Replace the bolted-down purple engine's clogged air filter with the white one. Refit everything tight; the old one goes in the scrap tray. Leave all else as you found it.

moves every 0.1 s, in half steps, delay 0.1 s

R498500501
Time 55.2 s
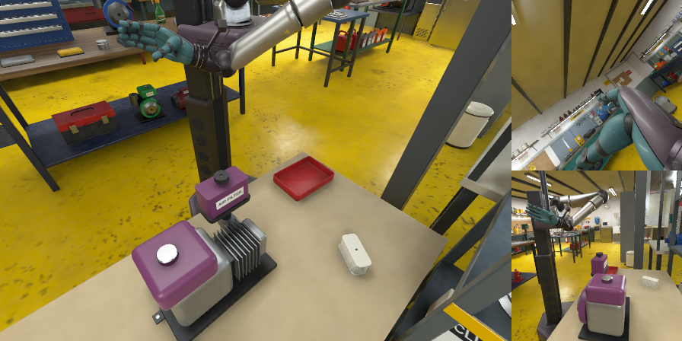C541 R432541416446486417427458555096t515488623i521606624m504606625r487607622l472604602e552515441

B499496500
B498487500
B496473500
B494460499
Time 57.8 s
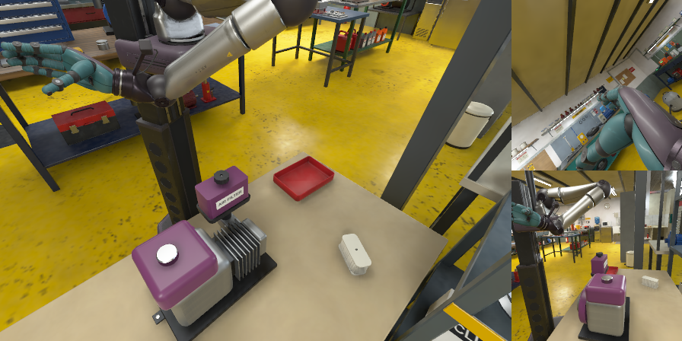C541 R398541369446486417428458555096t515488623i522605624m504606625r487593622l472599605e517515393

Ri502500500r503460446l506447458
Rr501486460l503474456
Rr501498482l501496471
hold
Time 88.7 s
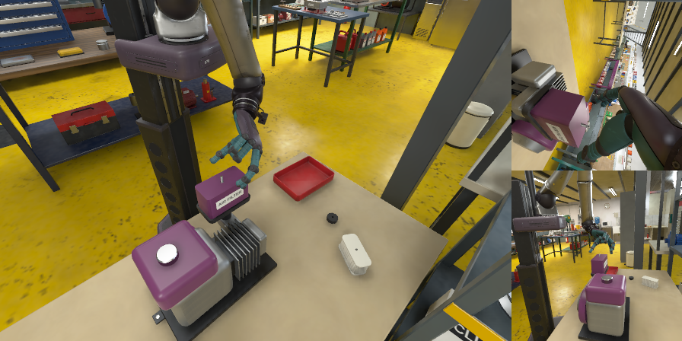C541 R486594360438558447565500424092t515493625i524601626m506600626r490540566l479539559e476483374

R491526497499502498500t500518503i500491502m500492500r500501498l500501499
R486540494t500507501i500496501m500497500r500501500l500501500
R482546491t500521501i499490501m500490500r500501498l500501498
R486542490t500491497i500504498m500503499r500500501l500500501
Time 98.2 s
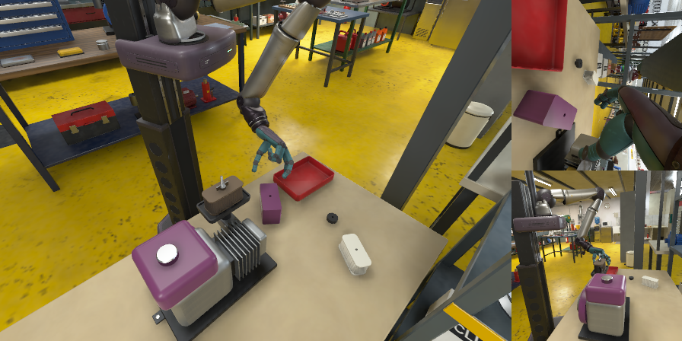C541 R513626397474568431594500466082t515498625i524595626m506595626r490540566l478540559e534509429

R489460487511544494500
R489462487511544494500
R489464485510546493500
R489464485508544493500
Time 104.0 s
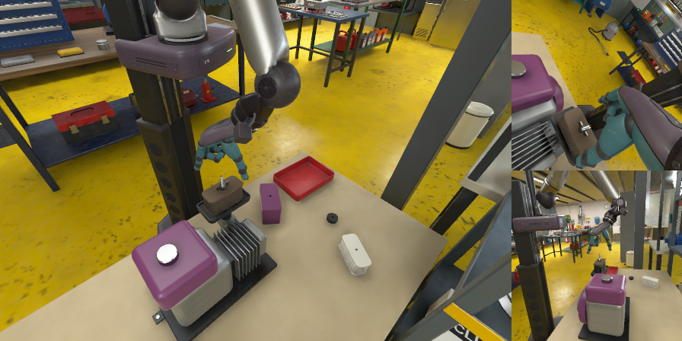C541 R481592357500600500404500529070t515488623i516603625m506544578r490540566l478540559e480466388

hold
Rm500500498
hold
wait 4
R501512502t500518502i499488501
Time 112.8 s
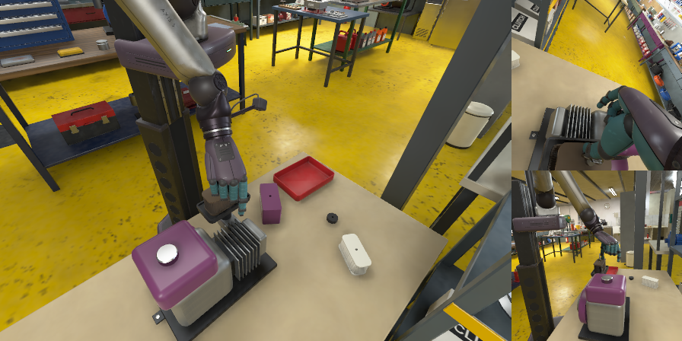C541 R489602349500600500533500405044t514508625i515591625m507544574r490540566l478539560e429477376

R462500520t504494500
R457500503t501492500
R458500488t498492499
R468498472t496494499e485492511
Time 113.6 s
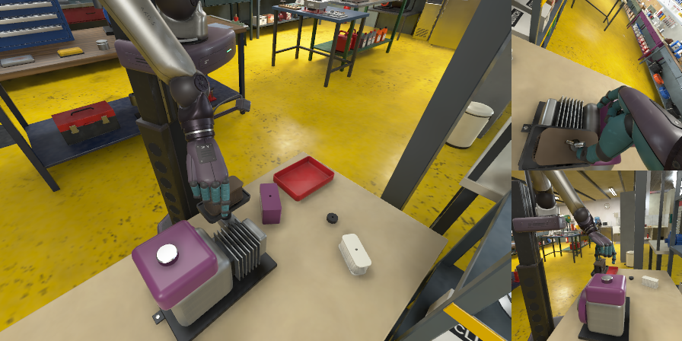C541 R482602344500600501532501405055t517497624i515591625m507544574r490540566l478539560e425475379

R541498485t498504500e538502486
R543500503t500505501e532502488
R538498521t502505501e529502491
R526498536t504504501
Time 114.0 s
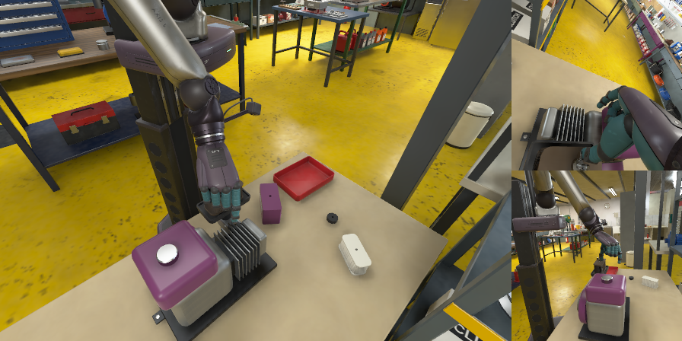C541 R488602343499600500533501405050t511502624i515591625m507544574r490540566l478539560e430476377

R512498544t505503501
R495500544500498500500t506500500
R481500538500496500500t505498500
R471500528500482500500t503496499
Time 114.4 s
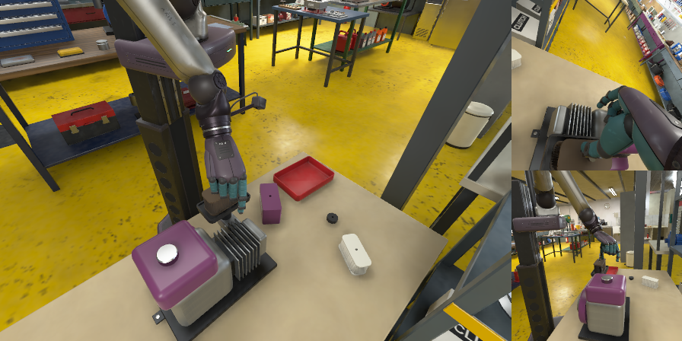C541 R489602350499600500534501406047t517506625i515591625m507544574r490540566l478539560e429476377

R471498514500470500500t499497500e441504519
R474498498500460500500t498498500e429510522
R483498486500456500500e433514519
R497498478499454498500e452516513
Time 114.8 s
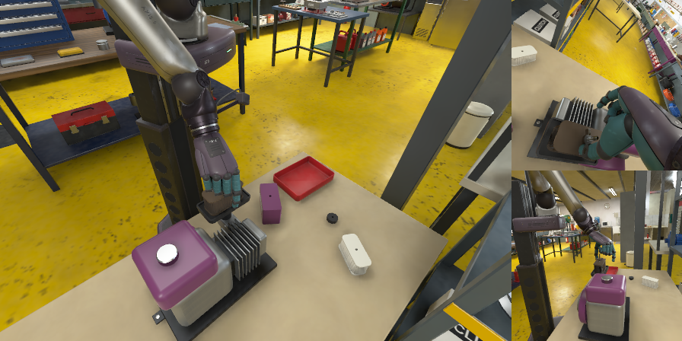C541 R484602350499600500553501415050t516503625i515591625m507544574r490540566l478539560e419477380

R507498481499456498500t499500500e463516508
R488498514499470498500e441522519
R463494549e413526538
R460494553500496500500e424522537
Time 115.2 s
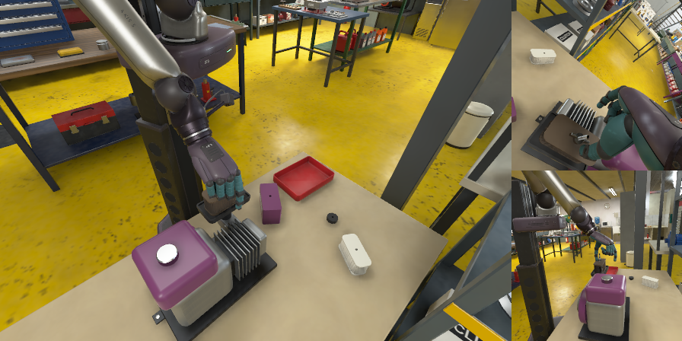C541 R482602351500600500569500428050t515503625i515591625m507544574r490540566l478539560e409480383

hold
hold
hold
hold
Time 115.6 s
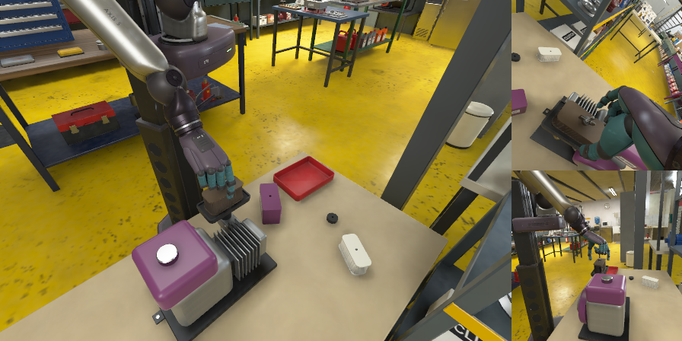C541 R479601355499600500569500428050t515503625i515591625m507544574r490540566l478539560e403482386

hold
hold
R501500502500494500500t500511500i500488500
R502500499499490498500
R502500499499490498500t500511500i500488500
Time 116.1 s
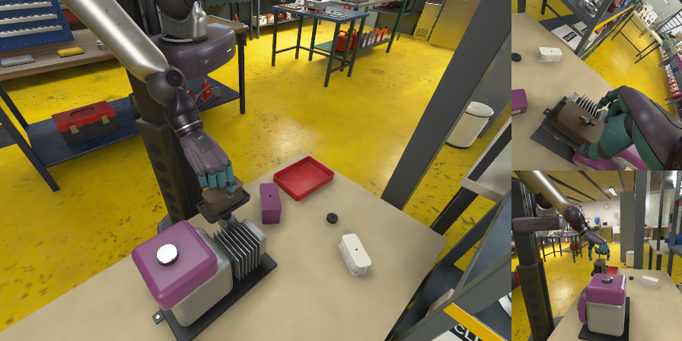C541 R480602355500600500571500430038t515510625i515582625m507544574r490540566l478539560e403482386

R500500500t500510500i500488500
Rt500509500i500495500
Rt500509500i500495500
Rt500502499i501494499
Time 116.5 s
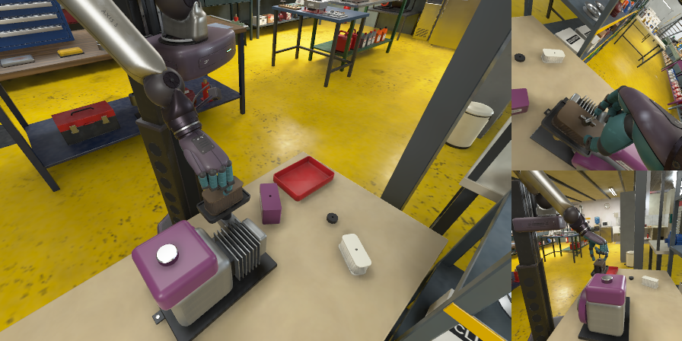C541 R480602355500600500573500432023t515521625i515573625m507544574r490540566l478539560e403482386

Rt501515496i502479495m500500498r500500498l501500498
Rt500505499i500494499m500499500r499500500l501500500
Rt501520495i502484495m500500498r500500498l501500498
Rt499494502i499511503m500500501r500500501l500500501
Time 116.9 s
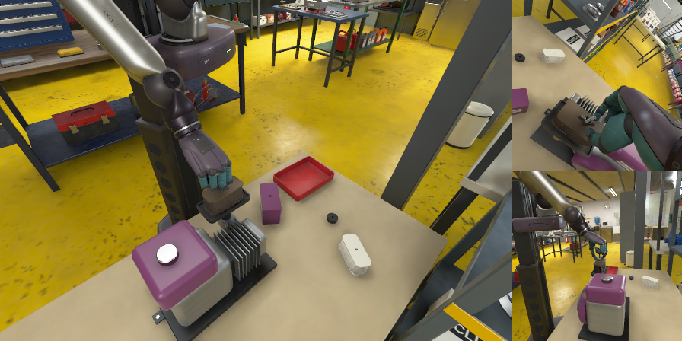C541 R480602355500600500573500432006t516531622i516560623m507543574r490540565l479539559e403482386

R503500501
hold
R503500503t500495501
hold
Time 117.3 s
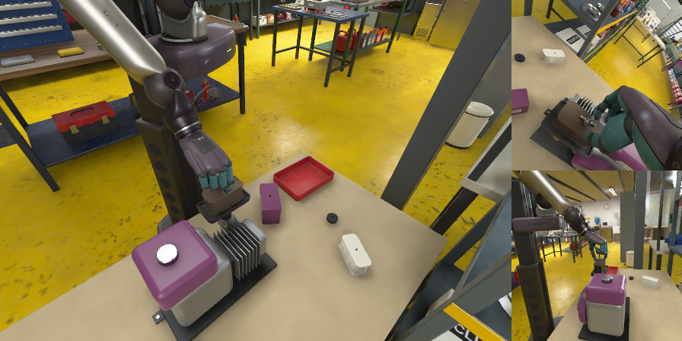C541 R480602355500600500573500432017t515524624i515570626m507544574r490540566l479539559e403483386

hold
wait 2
Rt500506500i500494500
hold
Ri500494500
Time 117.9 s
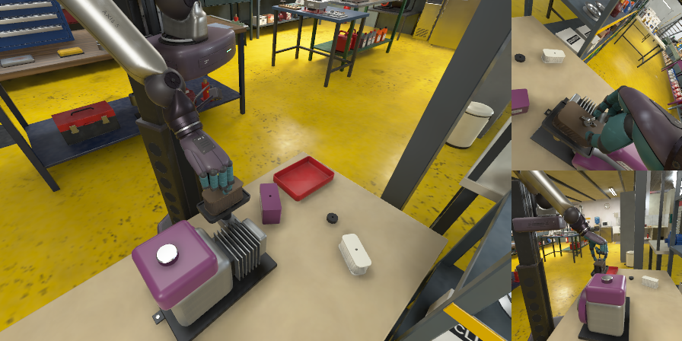C541 R480602355500600500573500432012t515528625i515566626m507544574r490540566l479539559e403483386

Rt500505500i500494500
Rt500504500i500494500
Rt500504500i501494500
Rt500505500i501493500
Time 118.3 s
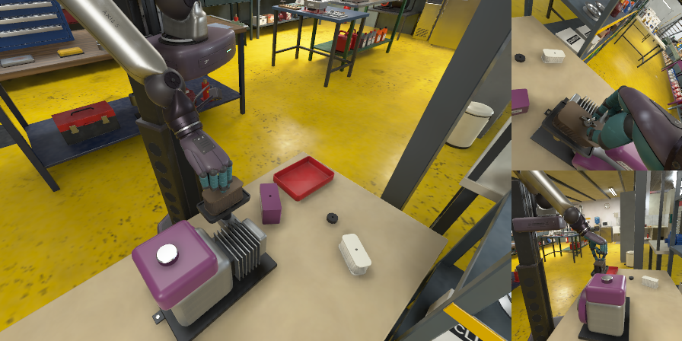C541 R480602355500600500573500432004t515533624i516559626m507544574r490540566l479539559e403483386

Rt500505500i501494500
Rt500505500i501493500
Rt500505500
Rt500502499
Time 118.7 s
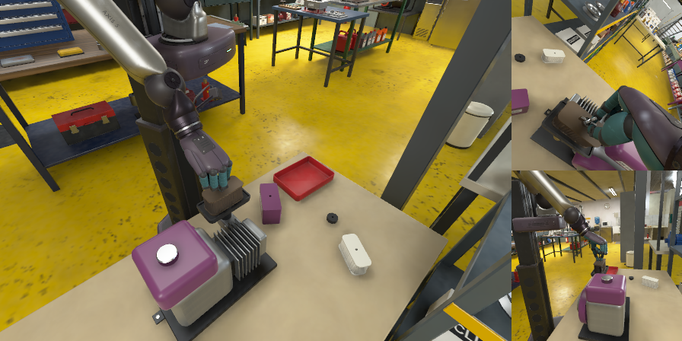C541 R480602355500600500573500432000t515537625i517553626m507544574r490540566l479539559e403483386

Rt501505498i501494498m500500498r500500499l500500499
Rm500500497r500500497l500500497
Rt501507498i501494498
R501496502m500500497r500500497e499498503
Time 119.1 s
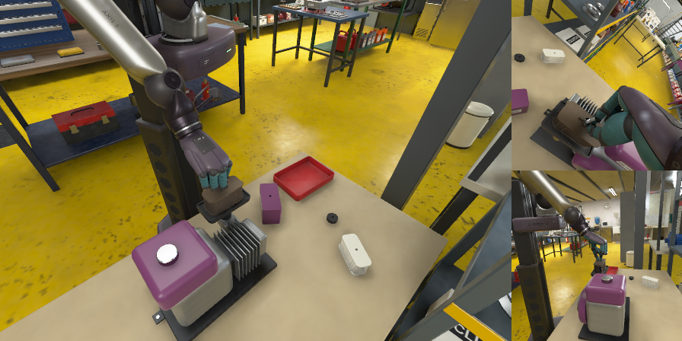C541 R480602355500600500573500432000t515536625i517551626m507544572r490540563l478539557e403483386

R501490502t500509498m500500497r500501498l501501498e497494505
R501480502i501494498m500500497r500501498l501501498e501482510
R501470504t500507498i500496499r500501498e507470515
R501464504l500500499e512460517
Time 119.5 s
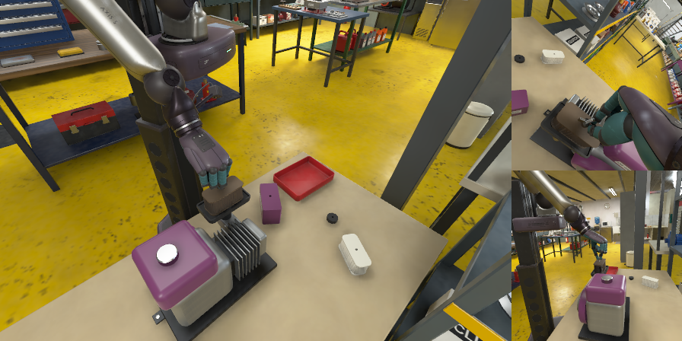C541 R480599355500600500573500432000t515537625i517551625m507544568r490541561l479540555e403480388

R501460504t501508498e515454520
R503456501t501507498e522450522
R509450501500502500500e529442526
R533456504500506500500e543454509
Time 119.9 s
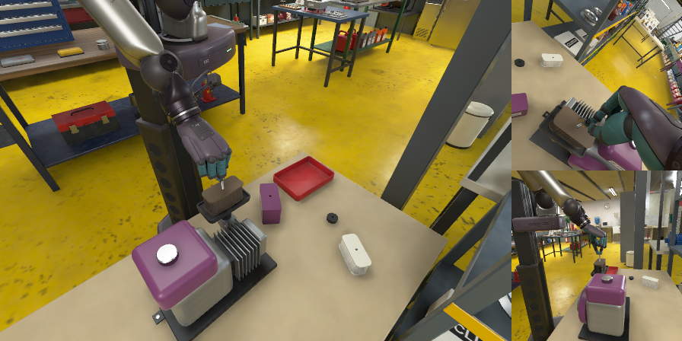C541 R481591355500600500573500431000t515538625i516552626m507544568r490541560l479540555e406471392

R571476507500512500500e560482477
R601506508500516500500
R618534507500520500500
R618556507500526500500
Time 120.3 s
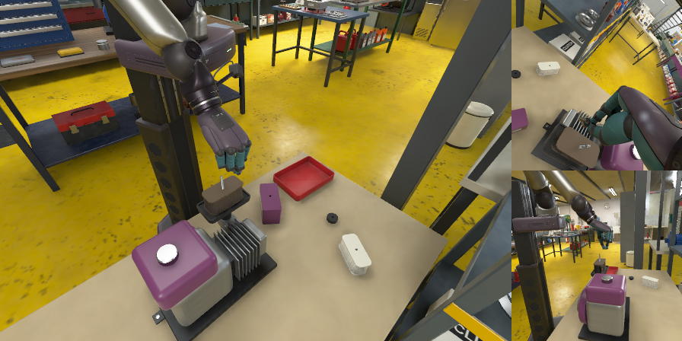C541 R496591356501600500566500425000t515538625i516552626m507544568r490541560l479540555e418473384

R612572508500530500500e595606403
R604582509500534500500i501493498e600616412
R595592509498536501500t501508498i501492498m500500499
R585600509498538501500t502509497i502492497m500500498r500501499l500501499
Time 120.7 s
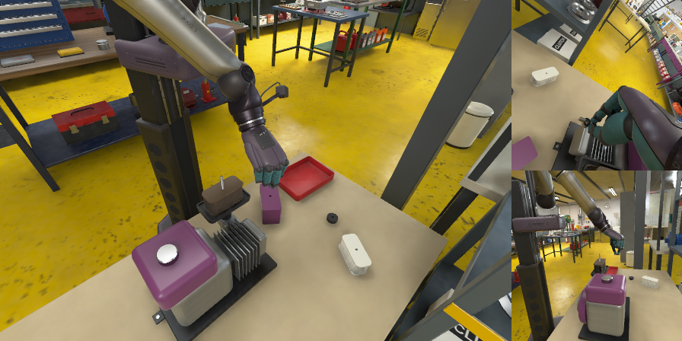C541 R515605356501600500550500414000t515538625i516552626m507544568r490541560l479540555e435492368

R576608509498538501500t502510497i502491497m500500497r500501498l500501498
R567612506498538501500t502510497i502490497r500501497
R557618507498536501500m500501498l500501498
R546622506498534501500i501489496m500501498r499501498
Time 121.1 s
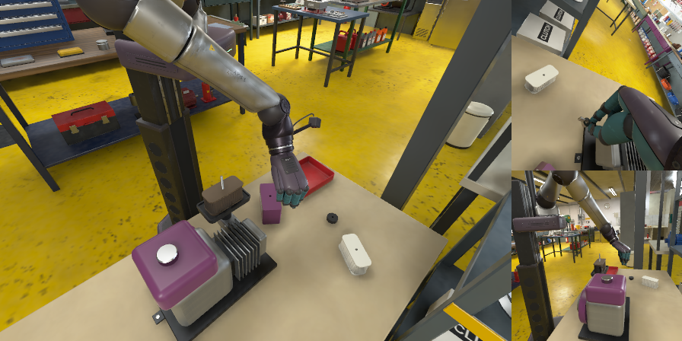C541 R528625357500600500529500404000t515538625i517552626m507544565r490542558l478541552e453516362

R535626506498530501500m500501498l500501499
R527624504497524499500e558618517
R518618503497520499500i501493497r500500499l500500499
R509602501499516498500
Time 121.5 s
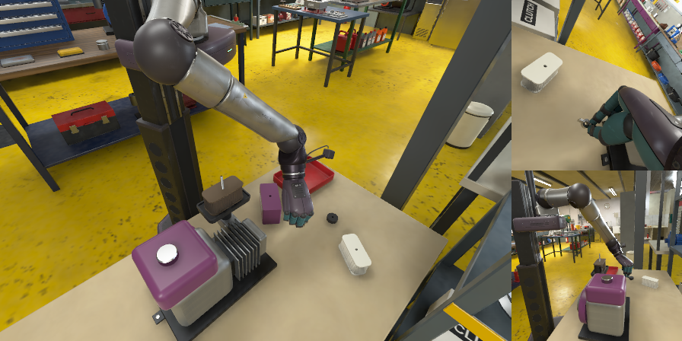C541 R533647358500600500513500401000t515536625i517550625m507545563r490543557l478542551e465536364

R503578501500510500500
R501550502500506500500
R499524503
Rt502509497i500496499
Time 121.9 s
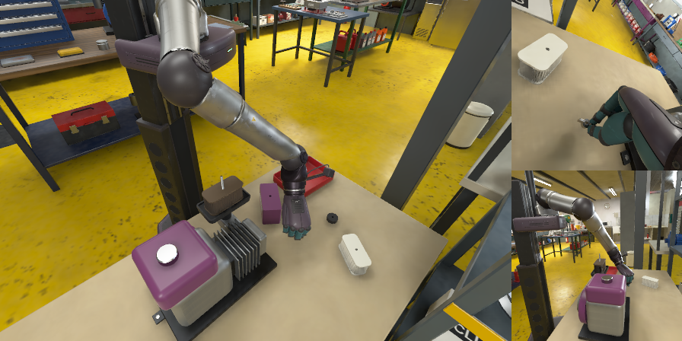C541 R534658358500600500508500400000t515536625i517550625m507545563r490543556l478542551e468545367

Rt502507498i500497499m500499502r500500502l501499502
R500498500m500499503r500499503
Rt502508498m500499504r500499503l501499503
R500504500499500498500r500499502
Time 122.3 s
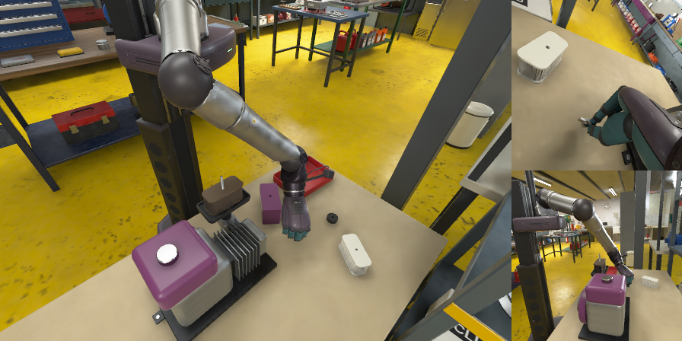C541 R534658358500600500508500400000t515537625i517551625m507544566r490542559l478541553e468545367

R498516501501500496500
R496524501502500493500
R496524501
R498516501
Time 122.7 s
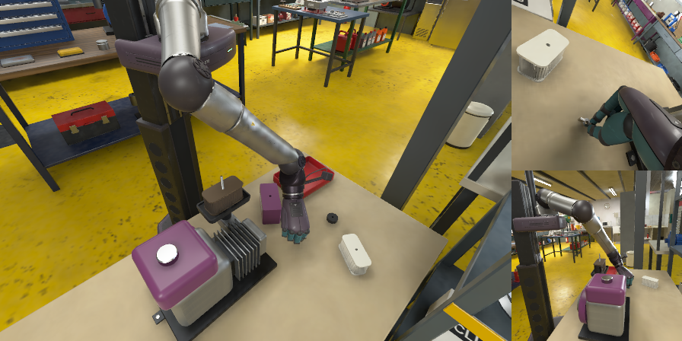C541 R534662358503600500508500400000t515537625i517551625m507544567r490541560l478541554e468547367

hold
hold
hold
Rt500504499i500498500
Rt499500500i500501500
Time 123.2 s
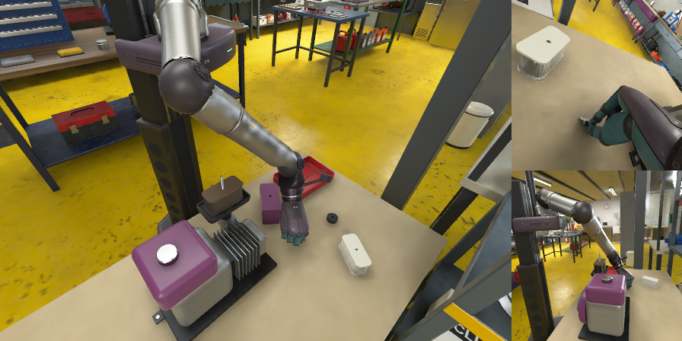C541 R534663358503600500508500400000t515537625i517551625m507544567r490541560l478541554e468548368

Rt500498500i500502501
Rt501495500i500503501
Rt501490500i499512500m500500502r500500502l500500501
Rt500483499i498519499m500500504l500498503
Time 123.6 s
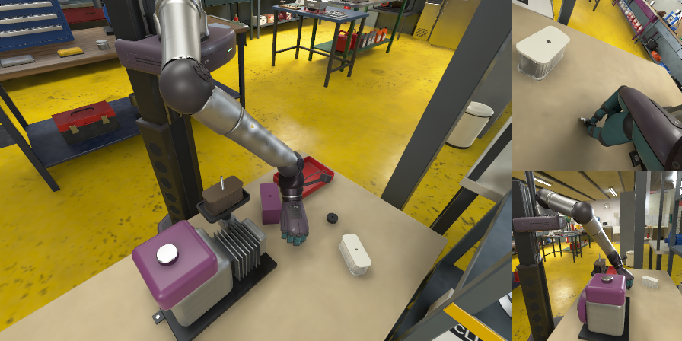C541 R534663358503600500508500400001t515534625i516555627m507544567r490541560l478541554e468548368

Rt500489499i498520499m500500505r500501503
Ri499512499m500500502r500500502l501499504
Rt500501500i500503500m499500502r500500502l501500502
Rt500501500i500498500m499500502r500500502l501500502
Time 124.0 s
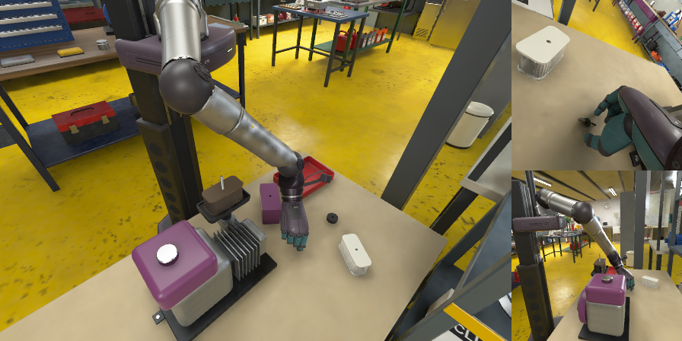C541 R534663358503600500508500400022t515521624i515574625m507544572r490542563l479539558e468548368

R499498503r500500502l500500501
Rm500500502l500500501
R499488503i500499500r500499501
R498472501r500499501e489486493
R498446501499498503500e488466487
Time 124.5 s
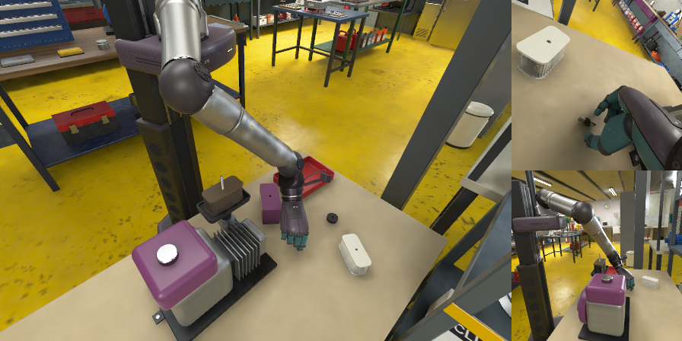C541 R534662358503600500508500400020t515522624i515572626m506543574r490541565l479539559e467547367

R496420501497494509500e493446483
R494396502493488517500
R489380504491484524500
R481376506488480529500
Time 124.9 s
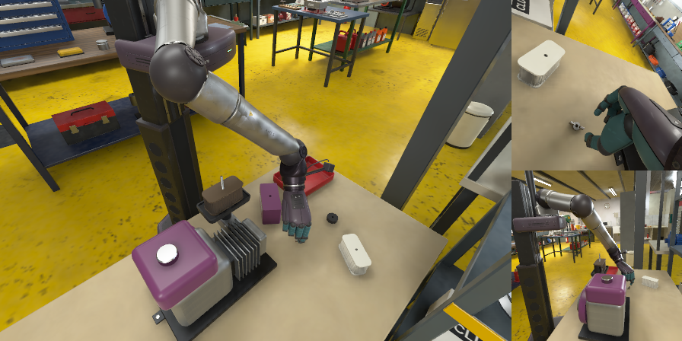C541 R533647358497600498512498401020t515522624i515572626m506543574r490541566l479539559e467534364

R471378509487476531500e510394493
R465388509486474534500e508400499
R461398508486474536500e508406504
R457408510484474536500e509412508
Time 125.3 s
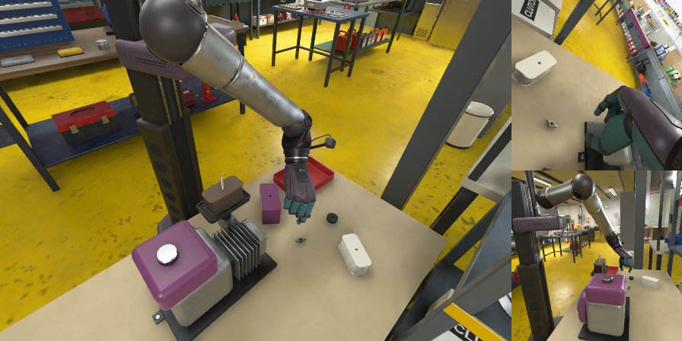C541 R527626358479597488528494404020t515522624i515572626m506543574r490541566l479539559e468516363

R451416511484474536500
R445420511484472536500
R437424512485474538500
R426426511484474536500e493424517
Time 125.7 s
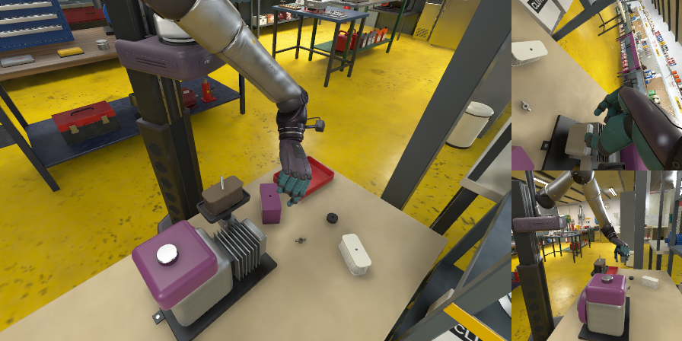C541 R518611359462589474545493411020t515522624i515572626m506543574r490541566l479539559e469501366

R412430513486474536500e481426519
R397438512488476533500e470430518
R386450511487478531500e468438517
R393476507489482525500e469464508
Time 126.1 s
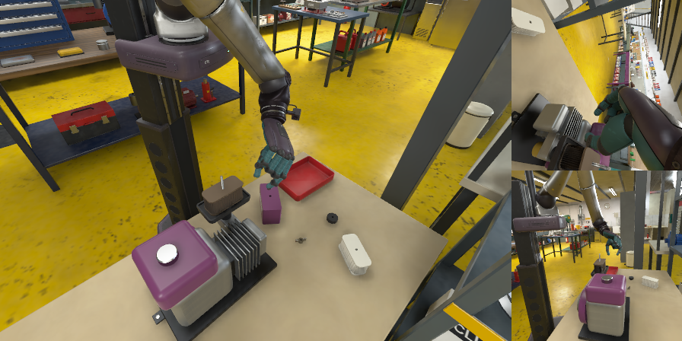C541 R502599361449576459559496420020t515522624i515572626m506543574r490541566l479539559e465488369

R414508500493488517500
R444524497495494512500
hold
R490508501
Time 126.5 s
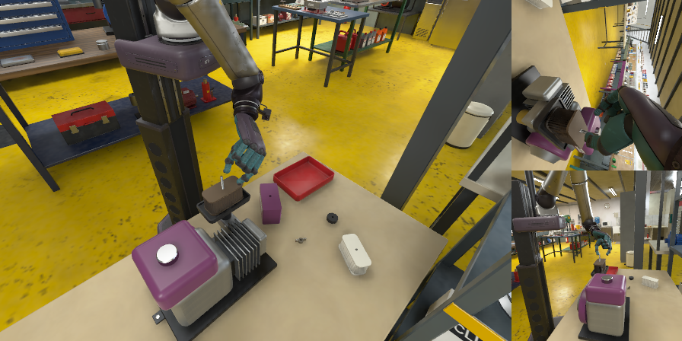C541 R487599360445569452565500424020t515522624i515572626m506543574r490541566l479539559e462489368

R498500501500500500500
hold
hold
Rt500499501i500501501m500500501
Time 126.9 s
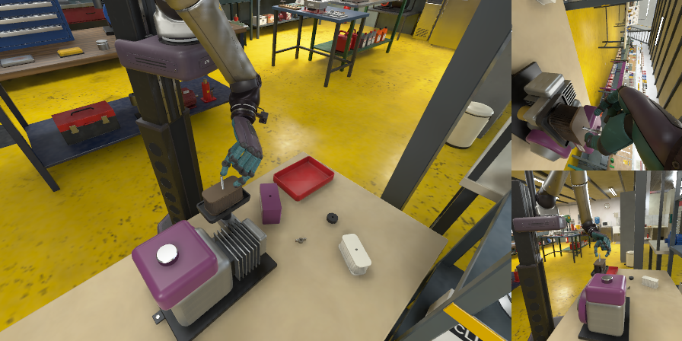C541 R487600360445568452565500424020t515522624i515572626m506543574r490541566l479539559e462489368

R499500503t500492502i501510502m499501512
Rt500480502i502521501m499513534
Rt500471499i505526499m498544547
Rt500473497i507523497m500558538
Ri506514497m501544518
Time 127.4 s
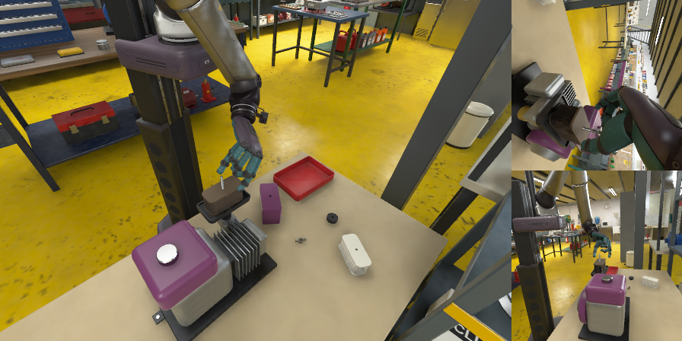C541 R487600360445568452565500424067t515500626i518596627m505566617r490541566l479539559e462489368

Rm502525502
Rm501511499
hold
R496508499t500511501i501489500m500494500
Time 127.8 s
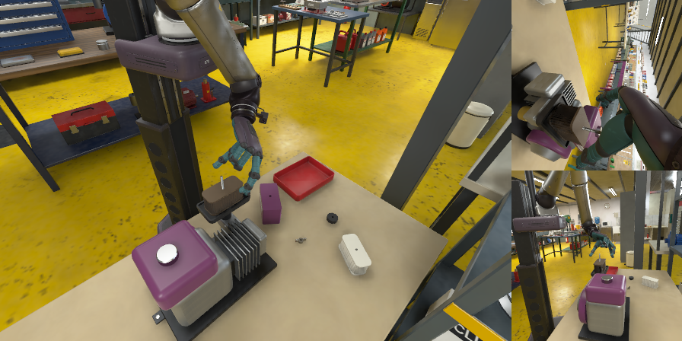C541 R487600360445568452565500424096t515488623i523604625m506604625r490541566l479539559e463489368

R490524495m500488500
R485540492t500508501
R484546490t500505500
R485542492t500510501i500496501m500496501l500500499
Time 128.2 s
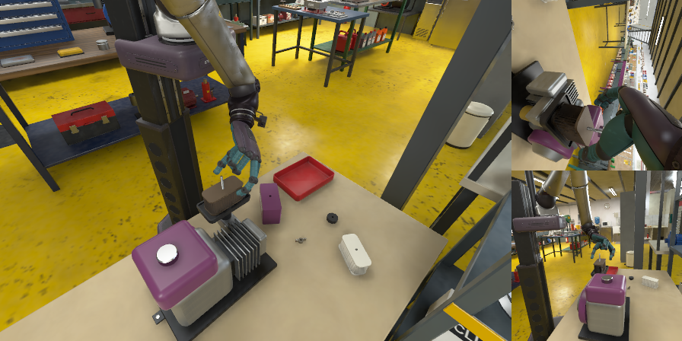C541 R485604359445568452565500424080t515498624i524593625m506594625r490541566l479539559e463494367

R490532495t500502500i500500501m500499500l501500500
R493522498i500501500
R496510499m500501500l500500501
hold
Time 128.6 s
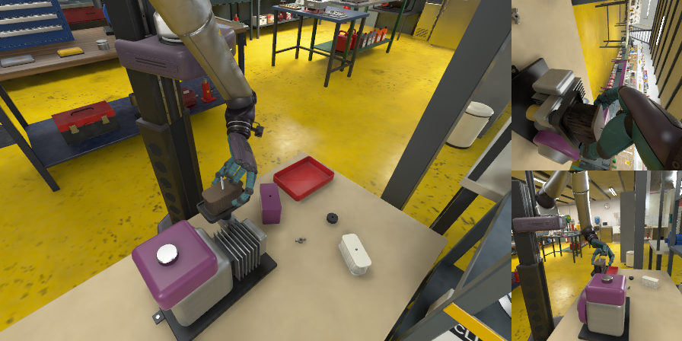C541 R484610358445568452565500424076t515502625i524592626m506592625r490541566l479539559e463498365

hold
hold
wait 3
Re491502497
R496498501
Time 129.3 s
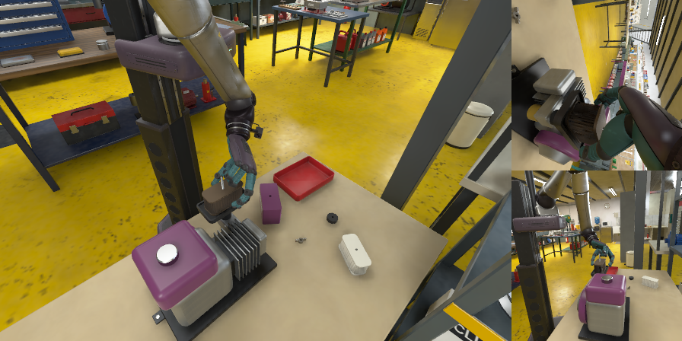C541 R484610358445568452565500424077t515501624i524593625m506593625r490541566l478539560e463498365

hold
hold
hold
Rt500505500i500494500m500495500
hold
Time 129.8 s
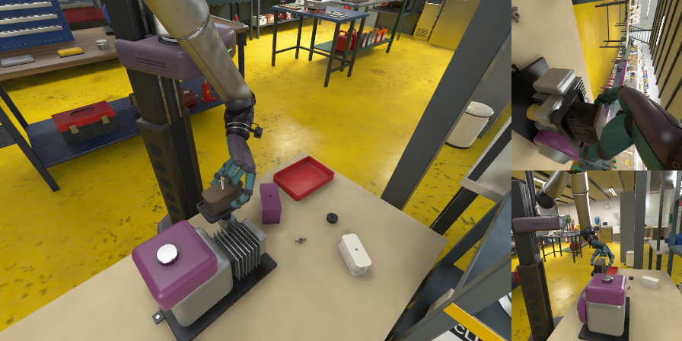C541 R483610358445568452565500424076t515501624i524592625m506592625r490541566l478539560e462499365

Ri500494500m500495500
Rt500505500i500494500m500495500
Ri500494500m500495500
Rt500504500i500494500m500495500
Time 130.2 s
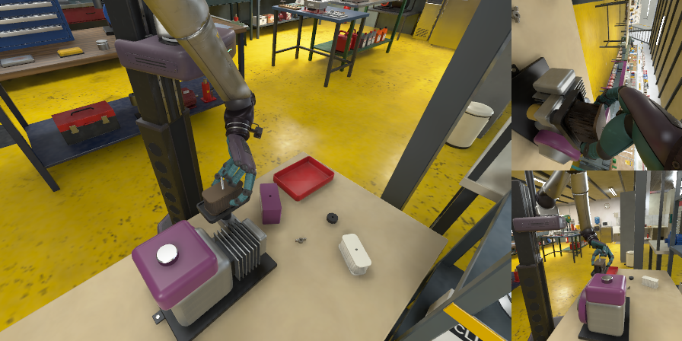C541 R483610358445568452565500424062t515508624i524584625m506585625r490541566l478539560e462499365

Rt500504500i500495500m500495500
Rt500504500i500495500m500495500
Rt500504500i500495500m500495500
Rt500504500i500495500m500495500
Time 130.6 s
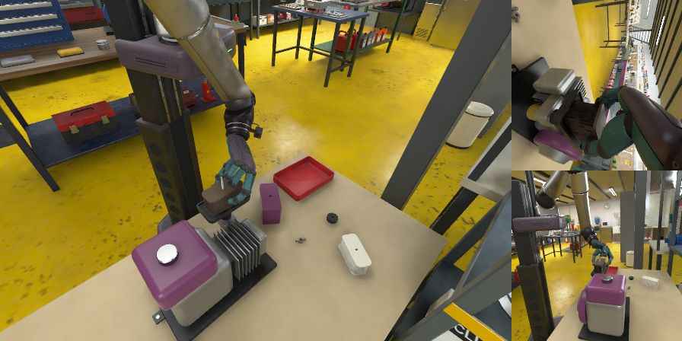C541 R483610358445568452565500424052t515512624i524578625m506579625r490541566l478539560e462499365

Rt500504500i500495500m500495500
Rt500504500i500495500m500495500
Rt500504500i500495500m500495500
Rt500505500i500495500m500495500
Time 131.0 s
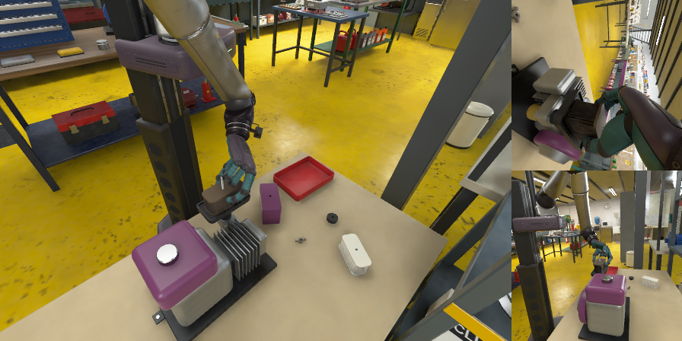C541 R483610358445568452565500424042t515515624i524572625m506573625r490541566l478539560e462499365

Rt500499500i500501500m500495500
Rt500504500i499498500m500498500
Rt501513498i499495499m500496498r500500498l501500498
Rt501522496i499490498m500492497r500500497
Rt502524495i499489497m500490496l501500497
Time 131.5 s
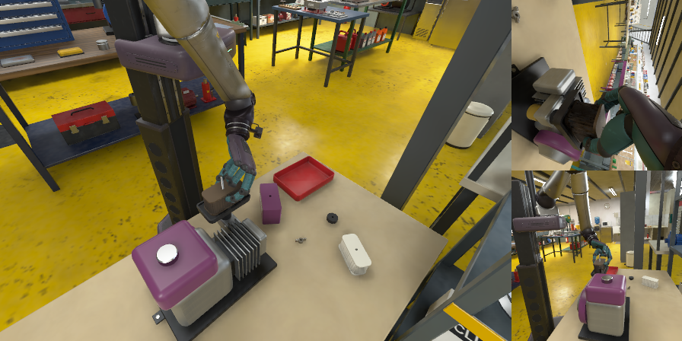C541 R483610358445568452565500424040t515516625i524571626m506571625r490541565l479539559e462499365

Rt501523495i499487497m500489496r500500497l501500497
R499496503m500488496r500500497
R499488503l501500497
R499476503t502523495m499489497r500500497
